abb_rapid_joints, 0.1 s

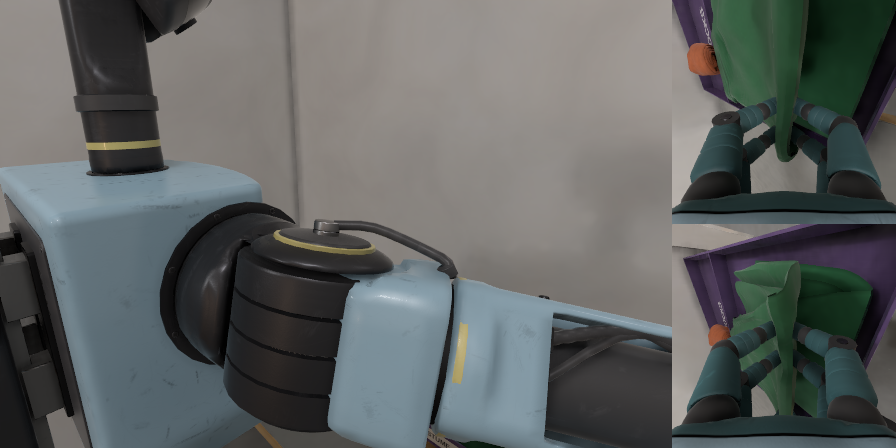R joints 76 58 -113 114 -158 55 90, 514 -236 86, 63 -3 -78, -78 3 -63, 3, tips 19 -11 129, 19 8 128, -19 10 129, -19 -8 128. L joints 50 4 -81 83 11 -79 78, 521 -67 86, 63 -3 -77, -77 3 -63, 3, tips 18 11 129, 19 -8 128, -19 -9 129, -19 10 129. Torso joints 768. Base. Camera -57 -397 574, 66 70 -27, 72 -69 -3
T_ROB_R: MoveAbsJ [76.4,57.9,-112.5,114.4,-158.0,54.6,90.4], vmax, fine, tool0;
T_ROB_R: g_MoveTo 3.0;
T_ROB_R: Set_thumb [18.9,-11.0,128.7];
T_ROB_R: Set_index [18.6,8.1,128.1];
T_ROB_R: Set_middle [-18.6,10.1,129.0];
T_ROB_R: Set_ring [-18.6,-7.8,128.3];
T_ROB_L: MoveAbsJ [49.7,4.4,-81.4,82.8,11.4,-78.7,77.7], vmax, fine, tool0;
T_ROB_L: g_MoveTo 3.0;
T_ROB_L: Set_thumb [18.4,11.0,128.7];
T_ROB_L: Set_index [18.6,-8.1,128.5];
T_ROB_L: Set_middle [-18.6,-9.5,128.8];
T_ROB_L: Set_ring [-18.6,9.8,129.0];
Set_torso [767.8];
Set_base [0.0,0.0,0.0];

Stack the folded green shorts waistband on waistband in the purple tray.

T_ROB_R: MoveAbsJ [76.2,58.3,-112.6,115.0,-158.2,54.7,90.5], vmax, fine, tool0;
T_ROB_R: g_MoveTo 0.0;
T_ROB_R: Set_thumb [18.4,4.7,121.3];
T_ROB_R: Set_index [18.6,-15.0,114.8];
T_ROB_R: Set_middle [-18.6,-14.5,114.6];
T_ROB_R: Set_ring [-18.6,15.6,114.2];
T_ROB_L: MoveAbsJ [49.5,4.5,-81.6,83.2,11.5,-78.9,77.7], vmax, fine, tool0;
T_ROB_L: g_MoveTo 0.0;
T_ROB_L: Set_thumb [18.7,-4.5,121.6];
T_ROB_L: Set_index [18.6,15.5,114.3];
T_ROB_L: Set_middle [-18.6,14.8,114.4];
T_ROB_L: Set_ring [-18.6,-15.4,114.0];
Set_base [-0.1,0.0,0.0];
